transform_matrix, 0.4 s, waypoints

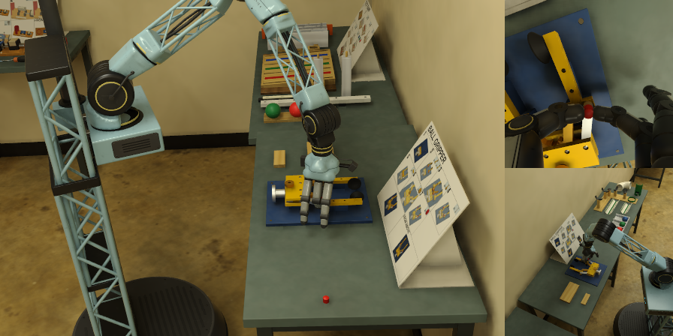R 590 -346 57, 1 1 -100, -65 -76 -1, 9, tips 0 -18 155, 30 94 176, 0 15 158, -30 94 176. Camera -23 -1739 1113, 24 82 -52, 95 -32 -7
matrix: 0.758 -0.652 0.009 0.590 -0.652 -0.758 0.005 -0.346 0.003 -0.010 -1.000 0.057; gripper: 0.009; thumb: 0.000 -0.018 0.155; index: 0.030 0.094 0.176; middle: 0.000 0.015 0.158; ring: -0.030 0.094 0.176

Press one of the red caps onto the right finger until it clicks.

matrix: 0.759 -0.652 0.009 0.590 -0.652 -0.759 0.010 -0.346 0.000 -0.014 -1.000 0.064; gripper: 0.000; thumb: 0.000 -0.003 0.148; middle: 0.000 -0.011 0.143
